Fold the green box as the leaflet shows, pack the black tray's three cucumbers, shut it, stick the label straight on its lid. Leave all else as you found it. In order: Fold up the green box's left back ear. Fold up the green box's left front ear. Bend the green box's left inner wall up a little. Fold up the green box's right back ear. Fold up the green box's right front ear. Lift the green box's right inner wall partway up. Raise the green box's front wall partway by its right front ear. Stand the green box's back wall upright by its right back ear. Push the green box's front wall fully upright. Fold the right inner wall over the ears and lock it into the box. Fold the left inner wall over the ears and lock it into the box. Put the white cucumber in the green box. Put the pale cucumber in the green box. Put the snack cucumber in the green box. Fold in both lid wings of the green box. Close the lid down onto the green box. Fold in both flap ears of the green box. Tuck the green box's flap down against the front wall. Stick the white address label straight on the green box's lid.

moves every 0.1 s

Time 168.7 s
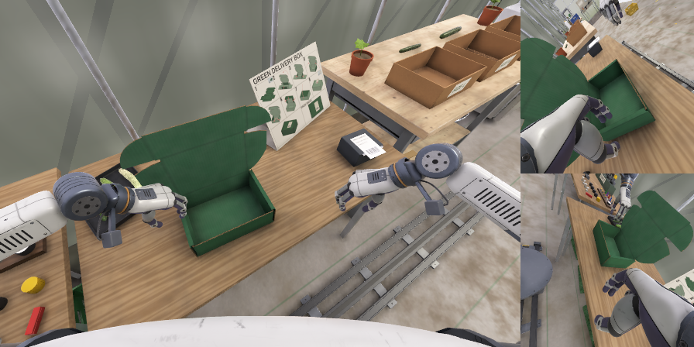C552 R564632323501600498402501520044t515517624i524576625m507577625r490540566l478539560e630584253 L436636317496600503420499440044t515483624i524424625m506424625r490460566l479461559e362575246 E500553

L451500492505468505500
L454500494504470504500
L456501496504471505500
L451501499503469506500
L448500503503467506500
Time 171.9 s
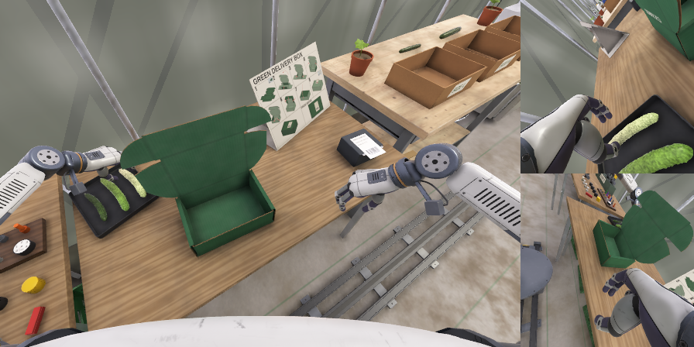C552 R564632323501600498402501520044t515517624i524576625m507577625r490540566l478539560e630584253 L382648367494597524431514429044t515483624i524424625m506424625r490460566l479461559e370587261 E500553

L501512500
L501523501
L502530502
L501530502
L500522500
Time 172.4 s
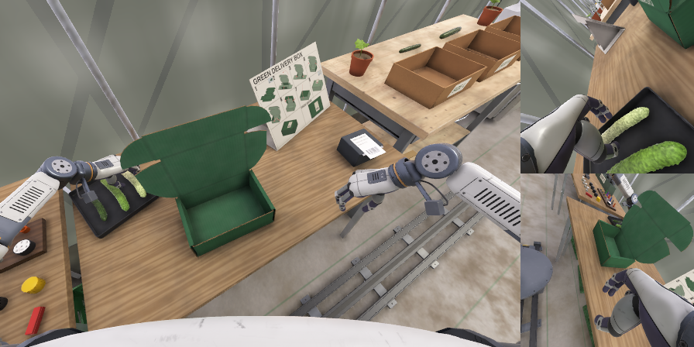C552 R564632323501600498402501520044t515517624i524576625m507577625r490540566l478539560e630584253 L383660367495597524431514429044t515483624i524424625m506424625r490460566l479461559e375592263 E500553

L498511498
L498506497
L498507497
L499508499
L499509500
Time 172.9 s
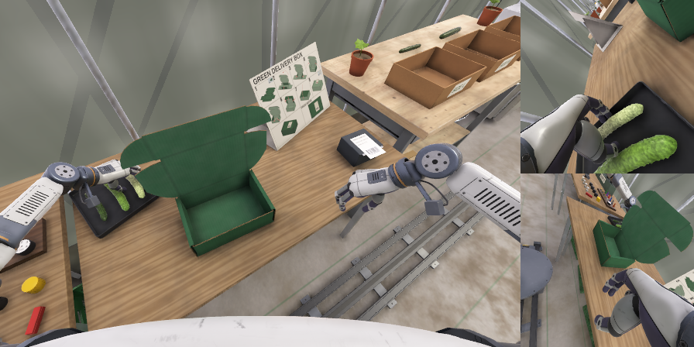C552 R564632323501600498402501520044t515517624i524576625m507577625r490540566l478539560e630584253 L382664366495597524431514429044t515483624i524424625m506424625r490460566l479461559e376595263 E500553

hold
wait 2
L500502500
Lt500501501
Lt500496500i500505500m500504500
hold
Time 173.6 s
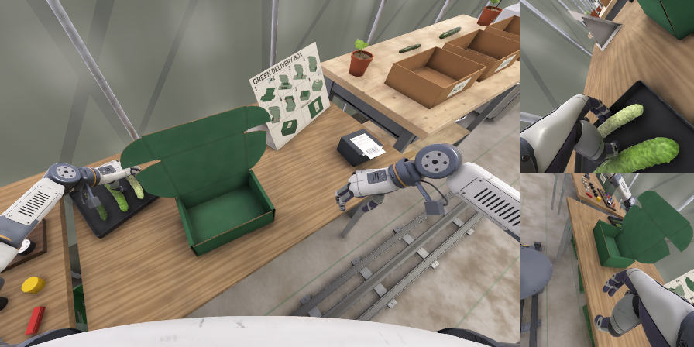C552 R564632323501600498402501520044t515517624i524576625m507577625r490540566l478539560e630584253 L382665366494597524431513429042t515481624i524425625m506424625r490460566l479461559e377595264 E500553

Lt500495500i500505500m500504500
Li500505500m500504500
Lt500496500i500505500m500504500
Lt501496500i500505500m500504500
Lt501496500i500505500m500504500
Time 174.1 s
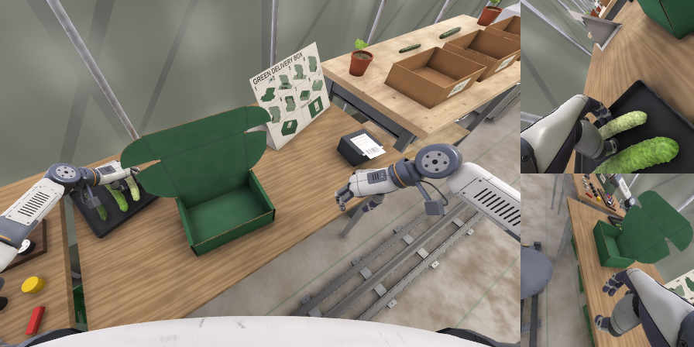C552 R564632323501600498402501520044t515517624i524576625m507577625r490540566l478539560e630584253 L382665366494597524431513429030t514476624i524433625m506431625r490460566l479461559e377595264 E500553

Lt501496500i500505500m500504500
Lt501496500i500505500m500505500
Lt501500500m500499500
Lt501495499i499502499m500501499r500500499
Lt501489497i499504498m500504498r500500497l500500498
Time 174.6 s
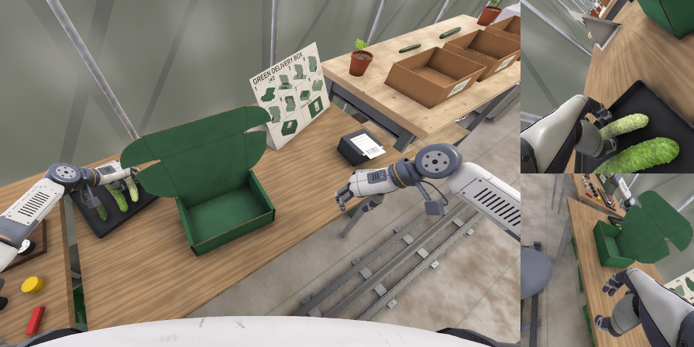C552 R564632323501600498402501520044t515517624i524576625m507577625r490540566l478539560e630584253 L382665366494597524431513429024t515474624i524437625m506434625r490460566l479461559e377595264 E500553

Lt502484496i499506498m500506498
Lt502486496r500500497l501500497
Lt502487497i499507498m500506498r500500497
Li499508498r500500497l501500498
Lr500500497l500500498
Lr500500497l500500498
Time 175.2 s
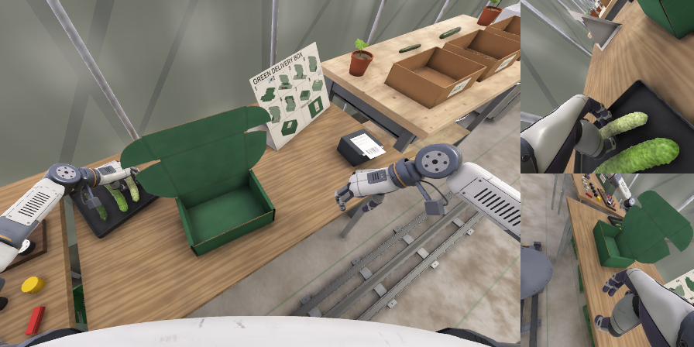C552 R564632323501600498402501520044t515517624i524576625m507577625r490540566l478539560e630584253 L382665366494597524431514429021t515472624i524437626m507435625r490460560l479460555e377596264 E500553

L500495500
L500486500r500499497l500499498
L500474499
L501464496t501492498i499505498m499504499l500499498
L503463494t501490498i498506498r499499499e482477488
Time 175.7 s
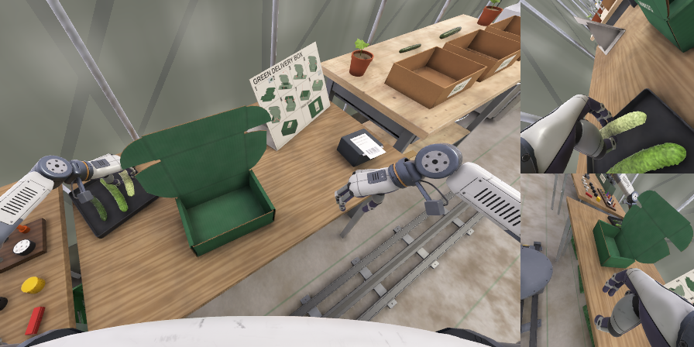C552 R564632323501600498402501520044t515517624i524576625m507577625r490540566l478539560e630584253 L382654365494597524431514429021t515472624i524437625m506435625r490459557l479459552e373591261 E500553

L503467493t501489497i498507498m499505498l500499499
L503477495t501487497m500506498r500498499
hold
Li499508498
hold
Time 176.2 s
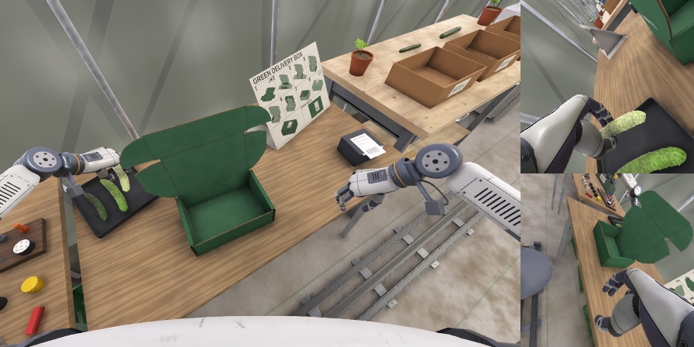C552 R564632323501600498402501520044t515517624i524576625m507577625r490540566l478539560e630584253 L383646364494597524431514429021t515472624i523437626m506435625r490457556l478458551e368584258 E500553

hold
L502497493500498500500
L505495484499494501500
L509492470498490502500
L512490460497487503500
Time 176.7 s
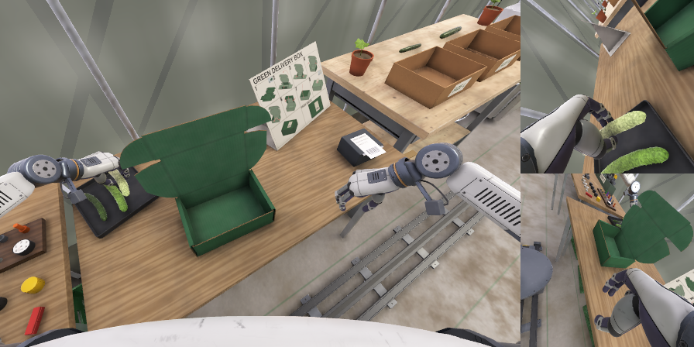C552 R564632323501600498402501520044t515517624i524576625m507577625r490540566l478539560e630584252 L385644355490597521439511422021t515472624i523437626m506435625r490457556l478458551e364578252 E500553

L514489455497485502500
L515490456497484501500e488460475
L515490458496484501500e492464480
L515491460496484501500e494459489
L514491463497484501500t500487496
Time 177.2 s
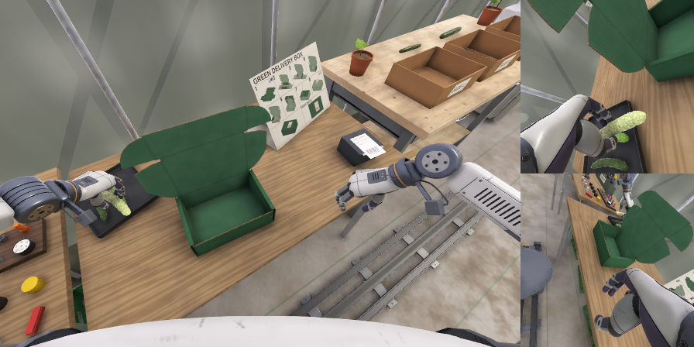C552 R564632323501600498402501520044t515517624i524576625m507577625r490540566l478539560e630584253 L392639333482598512462504408021t515472624i523437626m506435625r490457556l478458551e358556241 E500553

L515492463497484501500
L516492463497482500500
L517493465497480500500
L521494472497480500500
L528497479498480500500
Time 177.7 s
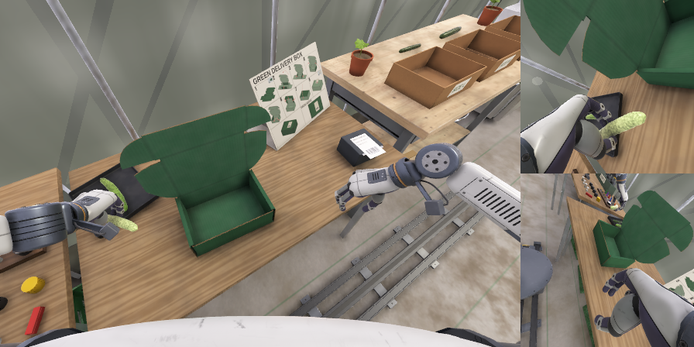C552 R564632323501600498402501520044t515517624i524576625m507577625r490540566l478539560e630584253 L402635316479598501493499400021t514472624i523438626m506435625r490457556l478458551e357543242 E500553

L536498486498480500500
L542498491498480500500
L545498497498482500500
L548499502498484500500
L549500508498486500500
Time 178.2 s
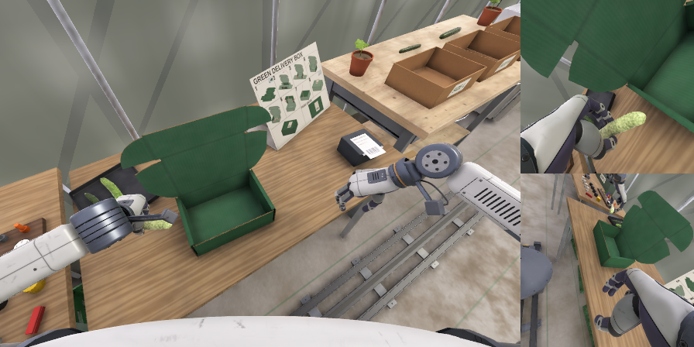C552 R564632323501600498402501520044t515517624i524576625m507577625r490540566l478539560e630584253 L424634313481598492525497403021t514472624i523438626m506435625r490457556l478458551e368589243 E500553

L547500513499488500500
L546500519500491501500
L544500522501493501500
L534501518502496501500e538520532
L523501513502498501500
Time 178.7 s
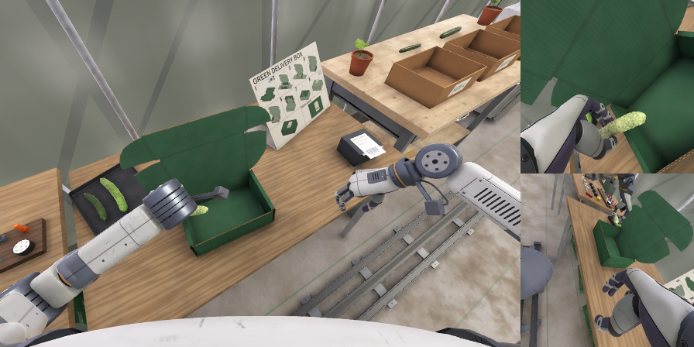C552 R564632323501600498402501520044t515517624i524576625m507577625r490540566l478539560e630584252 L445635321481598491538499407021t514472624i523438626m506435625r490457556l478458551e393613262 E500553

L520500512503499501500e537524499
L517500510503498501500e559540480
L516502507e552532483
L516502507501498501500e531514498
L525502515504498502500
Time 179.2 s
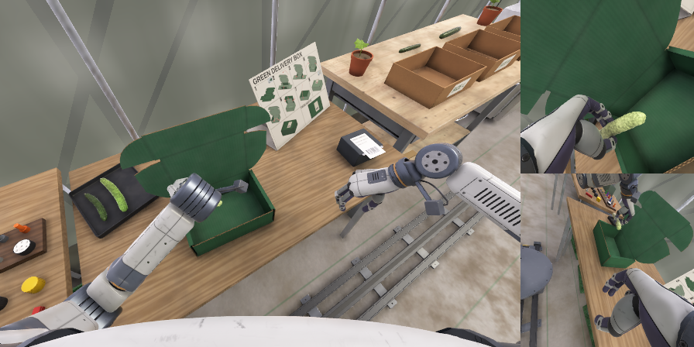C552 R564632323501600498402501520044t515517624i524576625m507577625r490540566l478539560e630584253 L454635326480598494541503409021t514472624i523438626m506435625r490457556l478458551e414625260 E500553

L536504523506497503500
L539505525507497504500
L534506522507498504500
L524513516508499503500
L515521511508500503500
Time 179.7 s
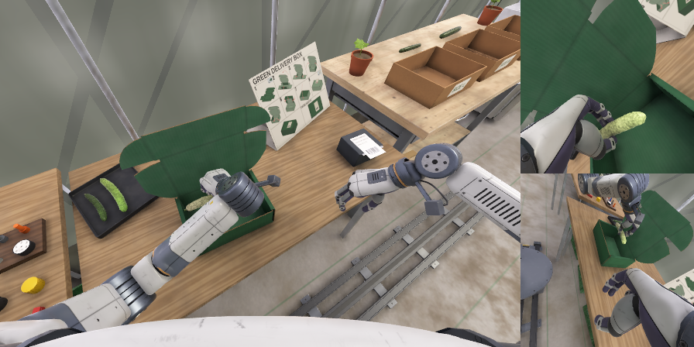C552 R564632323501600498402501520044t515517624i524576625m507577625r490540566l478539560e630584253 L470640337474596505543517412021t514472624i523438626m506435625r490457556l478458551e429626268 E500553

L508531507507500503500
L504536507506500502500e498503492
L501536507504500501500e496502494
L498532507
L497527506
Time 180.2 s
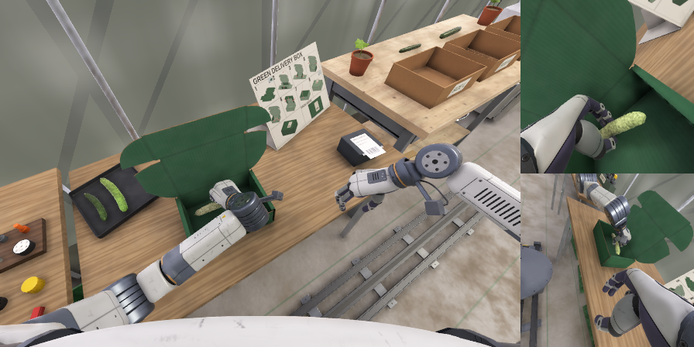C552 R564632323501600498402501520044t515517624i524576625m507577625r490540566l478539560e630584253 L471657341471595512543524413021t514472624i523438626m506435625r490457556l478458551e429628264 E500553

L496524506
L497520504
L499516501
L500510500t501489498
Lt500492499i500506498m500505499
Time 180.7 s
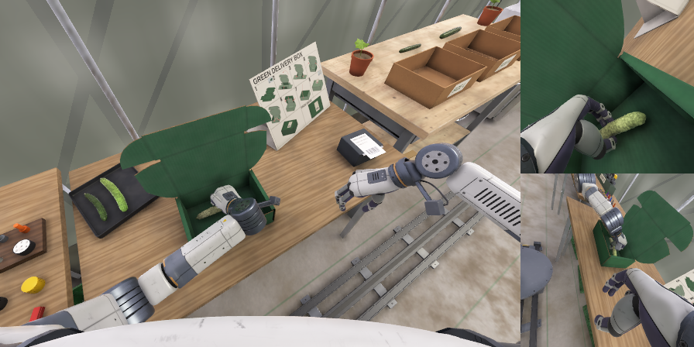C552 R564632323501600498402501520044t515517624i524576625m507577625r490540566l478539560e630584253 L470665343471595512543524413021t514472624i524438626m506435625r490457556l478458551e429628263 E500553

Lm500505498
L500501499t501490498
Li499507498m499506498
Lt501493499i499504499m499504499
Lt500499500i500501500m500501500
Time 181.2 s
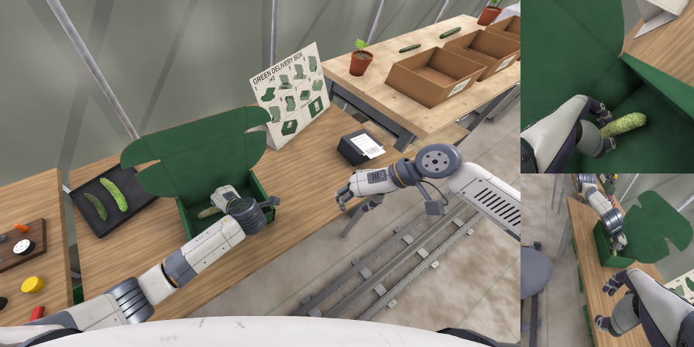C552 R564632323501600498402501520044t515517624i524576625m507577625r490540566l478539560e630584253 L470665343471595512543524413021t514472624i524437626m506434625r490457556l478458551e429628263 E500553

Lt500502500i500499500m501499500
Lt500504500i500497500m501497500
Lt500508500i500492499m500494499r500500501l500500501
Lt501510500i500490499m499493499r500500503l501502503
L500501500t501511501i499493500m499496500r500501503l501503504
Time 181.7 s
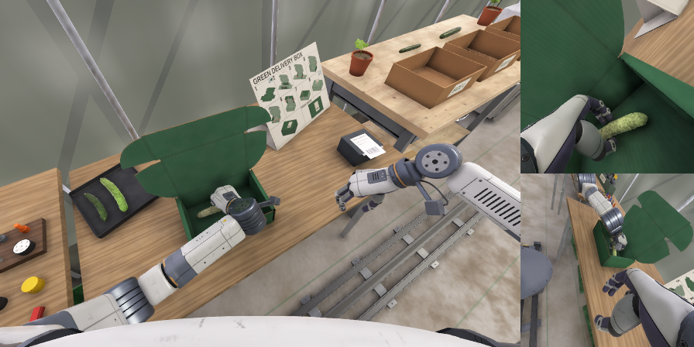C552 R564632323501600498402501520044t515517624i524576625m507577625r490540566l478539560e630584253 L470665343471595512543524413034t514476623i525427625m506427625r490458558l479460553e429628263 E500553

Lt502510500i499498500r500502506l501503504
Lt502510501r500501504l500501505
Lr499500504l500499503
L501499499t502509501r500500502l500499503
L501491498t503508501r500500502
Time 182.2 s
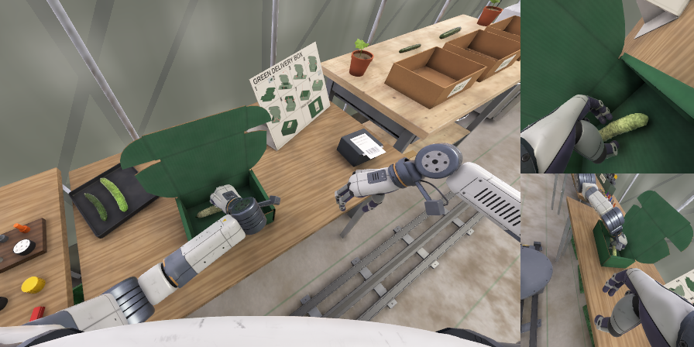C552 R564632323501600498402501520044t515517624i524576625m507577625r490540566l478539560e630584253 L470664343471595512543524413042t515483624i524427625m506427625r490459564l479461559e429628263 E500553

L502479496t502507501
L504463493t500498500r500501502e499497506
L504455489499500500500t499494500e500497509
L499457488498500499500t499493500e499497508
L493464489496500498500e497498505
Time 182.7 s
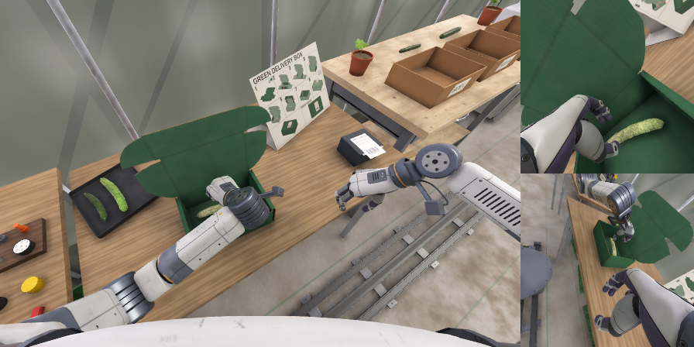C552 R564632323501600498402501520044t515517624i524576625m507577625r490540566l478539560e630584253 L471645338472596511543522412039t515481624i524427625m506427625r490460566l479461560e429627265 E500553

L486472489494500497500
L481479487492500497500e495501493
L476486484492500497500e499506480
L471491482493501497500e501510470
L465493479493502497500e497510465
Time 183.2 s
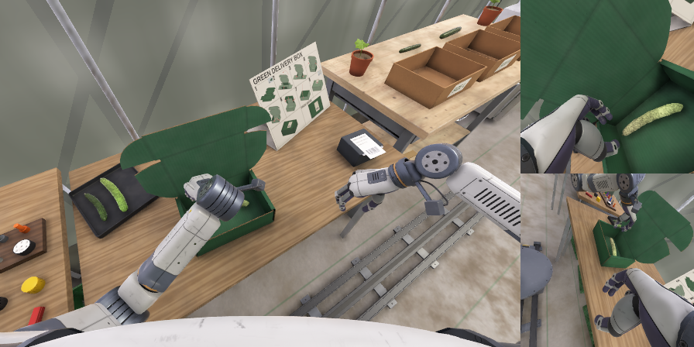C552 R564632323501600498402501520044t515517624i524576625m507577625r490540566l478539560e630584253 L459637330478598498543508410038t515480625i524427625m506427625r490460566l479461560e427629259 E500553

L461494477493503497500e495507464
L457495476493504497500e486503465
L454497475494505498500e474498466
L454498475496506499500
L453499477497508499500
